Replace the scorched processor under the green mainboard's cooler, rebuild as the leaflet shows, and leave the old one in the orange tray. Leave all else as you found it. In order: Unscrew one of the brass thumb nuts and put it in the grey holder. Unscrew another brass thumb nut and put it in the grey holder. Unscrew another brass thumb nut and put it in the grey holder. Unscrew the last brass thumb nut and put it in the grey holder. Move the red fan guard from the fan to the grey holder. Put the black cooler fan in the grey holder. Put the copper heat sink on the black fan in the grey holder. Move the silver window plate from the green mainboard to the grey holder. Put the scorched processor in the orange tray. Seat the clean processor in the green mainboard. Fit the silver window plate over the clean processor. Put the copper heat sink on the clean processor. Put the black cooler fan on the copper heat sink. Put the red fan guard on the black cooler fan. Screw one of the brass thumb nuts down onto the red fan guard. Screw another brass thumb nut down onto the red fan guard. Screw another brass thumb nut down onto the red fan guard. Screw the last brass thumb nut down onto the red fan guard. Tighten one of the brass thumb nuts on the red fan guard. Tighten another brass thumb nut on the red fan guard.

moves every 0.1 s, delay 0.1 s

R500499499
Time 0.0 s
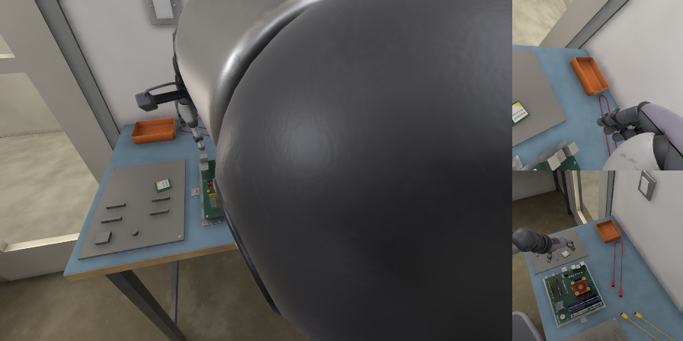C542 R471562350500600500450500587080t513490603i518589604m503590605r489590602e512509262 E470542

R500497499
R500490499e500491500
R499481500e500482500
R499473500e500475500
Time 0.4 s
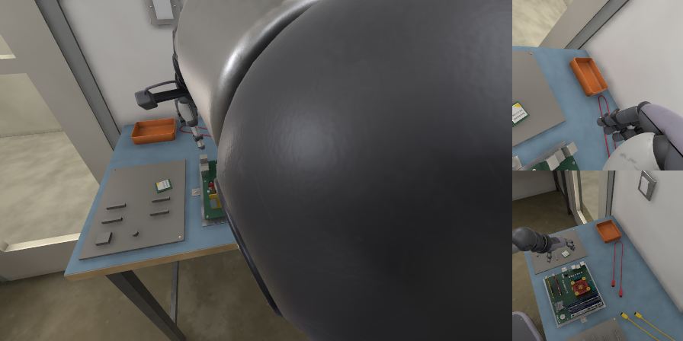C542 R471561350500600500450500587080t513490603i518589604m503590605r489590602e512509262 E470542

R499471499e500474500
R500472499e500474500
R500477499e500474500
Re500482501
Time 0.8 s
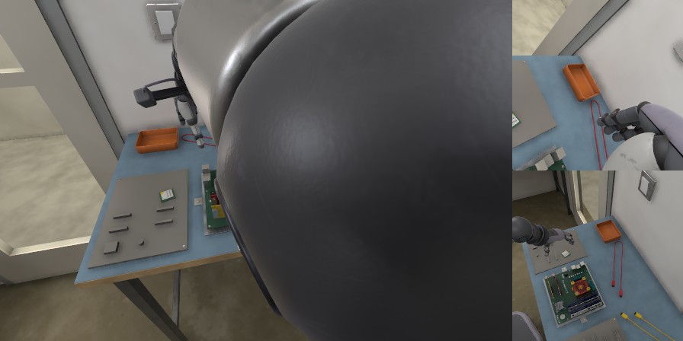C542 R471560350500600500450500587080t513490603i518589604m503590605r489590602e512510262 E470542

hold
hold
hold
hold
hold
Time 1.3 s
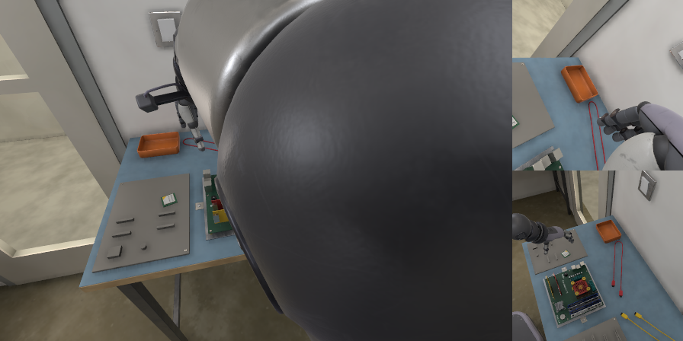C542 R471562350500600500450500587080t513490603i518589604m503590605r489590602e512509262 E470542

R499499500
R496500500500500502500
R490502501500499506500
R483505501500499511500
R475507502500499517500e508499511
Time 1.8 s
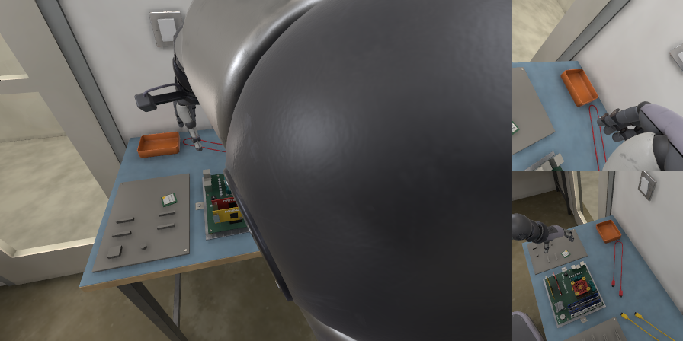C542 R469562350496600500450498586080t513490603i518589604m503590605r489590602e512509263 E470542

R470507503499501522500e510500514
R466506505499504526500e513500518
R467505507498508529500e518501522
R470505508496513531500e521501525
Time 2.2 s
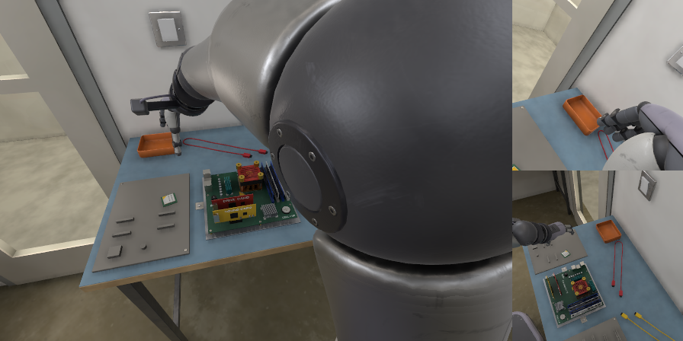C542 R457565352469595499454486588080t513490603i518589604m503590605r489590602e516508268 E470542

R477507509493519530500e524503528
R487512510490525528500e527505530
R497518509485531524500e529508532
R510527505480535518500e531510532
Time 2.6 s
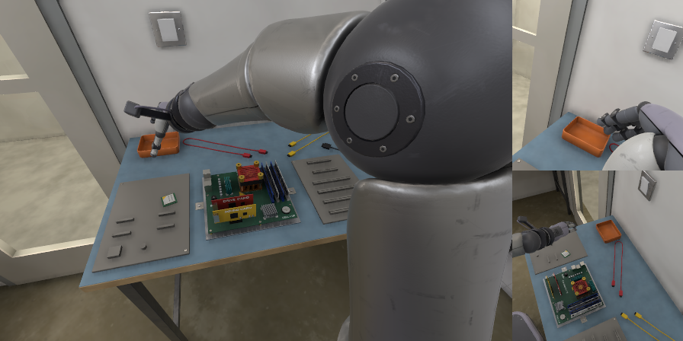C542 R448567356437578504483482597080t513490603i518589604m503590605r489590602e523509277 E470542

R522533501476537511500e533513532
R536534501475539503500e532514529
R550530506477539496500e530515524
R562522513481540491500e527514519
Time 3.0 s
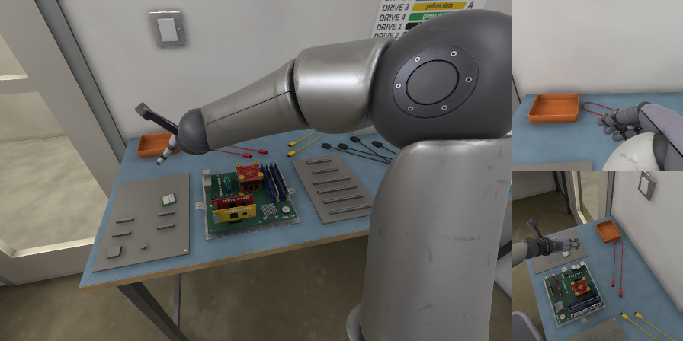C542 R457578357432572514530510595080t513490603i518589604m503590605r489590602e534513288 E470542

R571514517484540487500e525513516
R577507516486539485500e524513514
R578504509486537484500e523512512
R575504501485535484500e521513510
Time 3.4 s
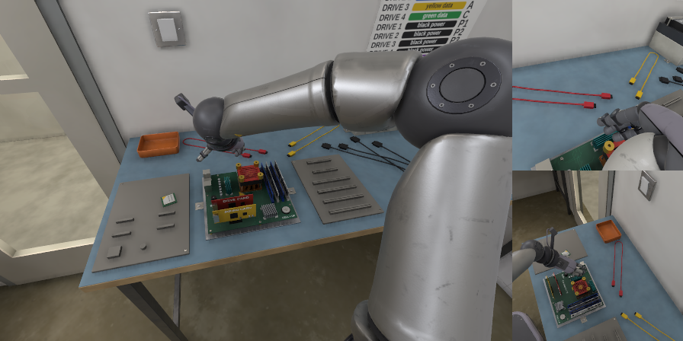C542 R483584363453584526572520567080t513490603i518589604m503590605r489590602e544518295 E470542

R570502493485533484500e518513509
R563501487484530485500e517512508
R556498484484526486500e515511507
R549497482484523487500e513510507
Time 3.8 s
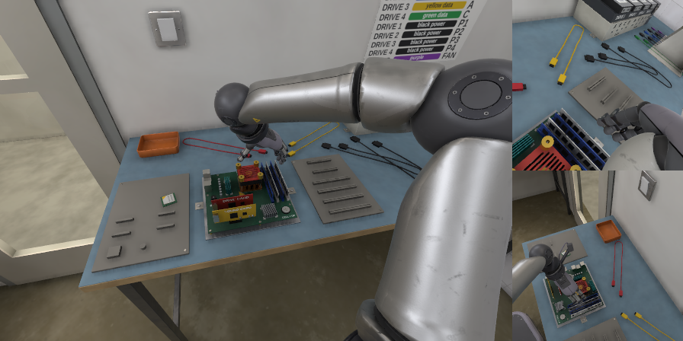C542 R508586360479595521594514530080t513490603i518589604m503590605r489590602e552523298 E470542

R541496482486519488500e511510506
R534495483487516490500e509508504
R526495485490512491500e507507503
R519496488492509493500e505505503
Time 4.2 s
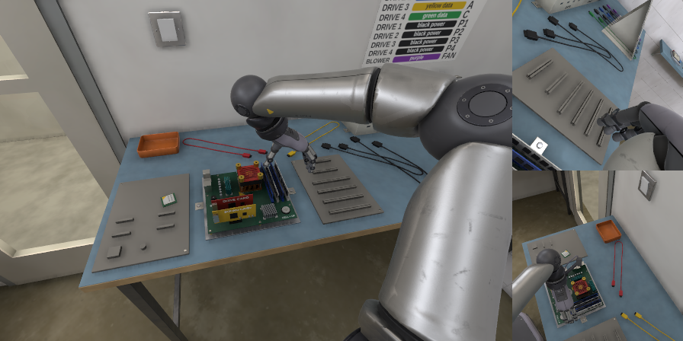C542 R523585353495600506600505506080t513490603i518589604m503590605r489590602e557527300 E470542

R512497492495506496500e503504502
R506498496497503498500e502502501
hold
hold
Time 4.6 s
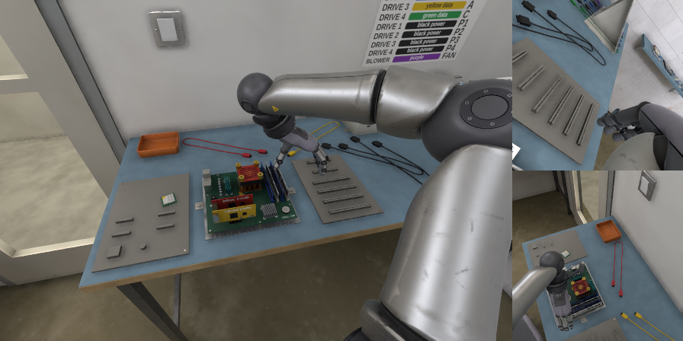C542 R527584350499600500600501499080t513490603i518589604m503590605r489590602e558528300 E470542

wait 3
R499499499
hold
hold
R499498499 B501501499
B507507497
B518516492
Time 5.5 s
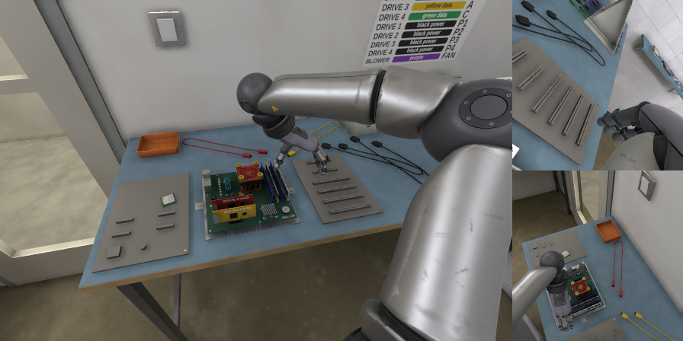C542 R527584350500600500600500499080t513490603i518589604m503590605r489590602e558528300 E470542

B529526487
B537534483
B542538481
R499500500 B545540480
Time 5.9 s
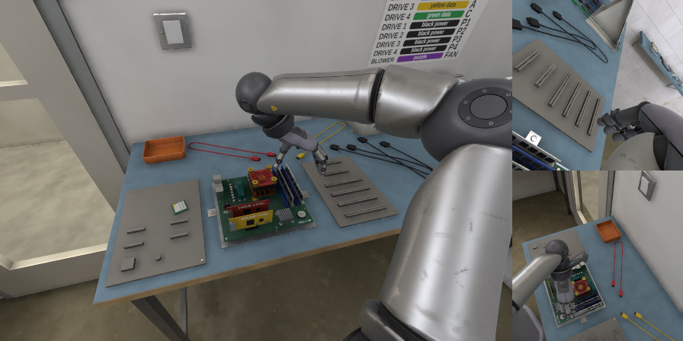C542 R527584350500600500600500499080t513490603i518589604m503590605r489590602e560528300 E470542

B544539480
B539535482
B532529486
B522520490
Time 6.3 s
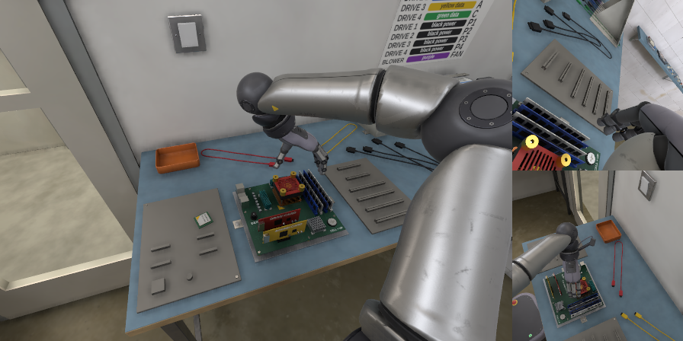C542 R528584350500600500600500499080t513490603i518589604m503590605r489590602e561528300 E470542

B511510495
hold
hold
hold
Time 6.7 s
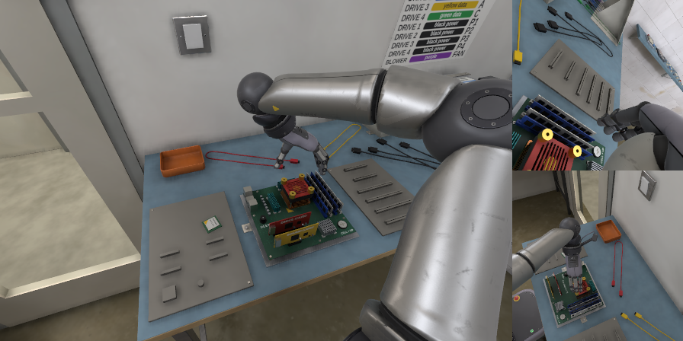C542 R528584350500600500600500499080t513490603i518589604m503590605r489590602e559528300 E470542

hold
hold
hold
hold
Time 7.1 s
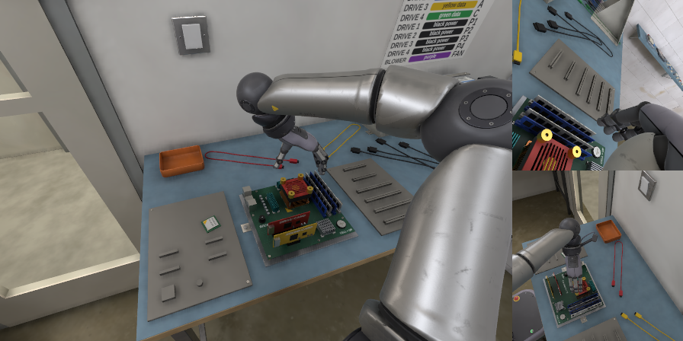C542 R527584350500600500600500499080t513490603i518589604m503590605r489590602e558528300 E470542

hold
Ri499500500m500492500r500497501
Ri497500500m500471494r500480500
Ri496500500m501454476r501451484
Ri496500500m502459464r502450462
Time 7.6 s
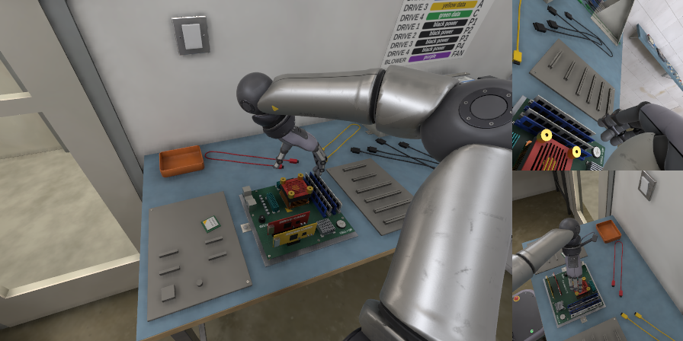C542 R527584350500600500600500499077t513490603i516589604m503569602r490576603e558528300 E470542

Rm503478468r502468457
Rr501491470
Rm500498494
Rm500499495
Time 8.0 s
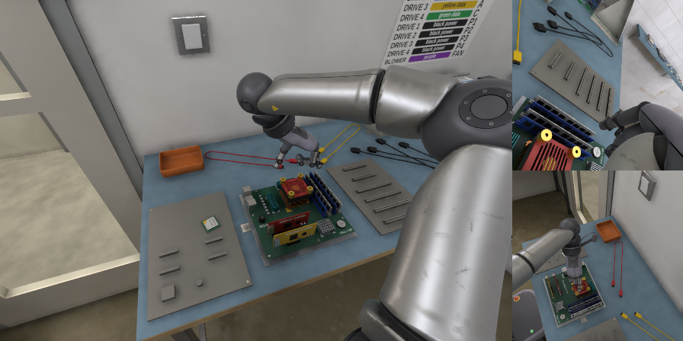C542 R527584350500600500600500499060t513489603i513588604m505537566r491533558e558528300 E470542

R499500499500503500500t500505501i500494501r500501498
R499501498500511500500t500510499i500489495e489494499
R499502497500522500500t500512495i500488491e479490499
R498504497500536500500t500513488i500491487e471490502
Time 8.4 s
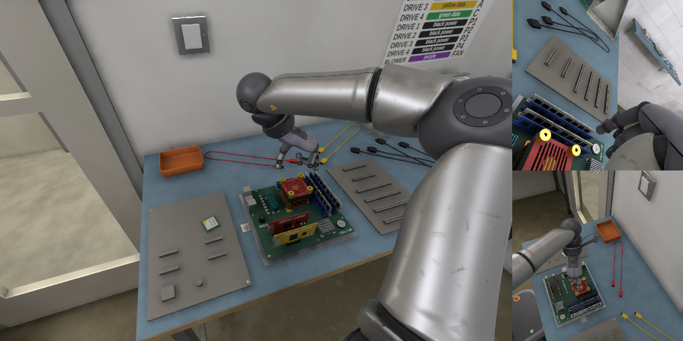C542 R527584350500600500600500492047t513497604i513577605m505536562r491534555e557527300 E470542

R497505496500547500500t500511488i500492490e474498508
R498506496500555500500t501511492i501490495e480506512
R498507495500559500500t501511496i501490498
R498507495500560500500t501510498i501494499
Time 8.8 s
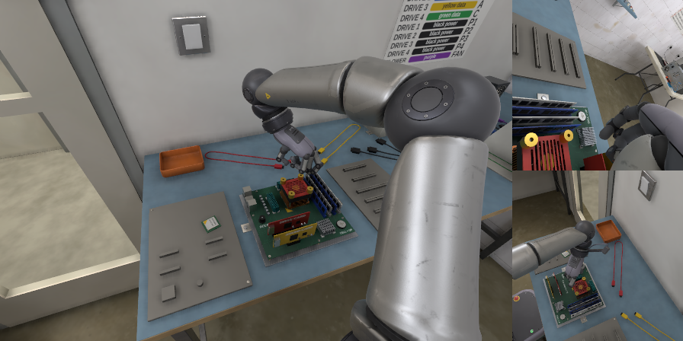C542 R527586349499600500579500438026t513512592i513565592m505536562r491534555e548526302 E470542

R498507494500560500500t500504499i501495499e508512509
R498507495500560500500i501496500e516511505
R498508495500560500500i500497500e529513502
R498507495499561500500t500501500e544519498
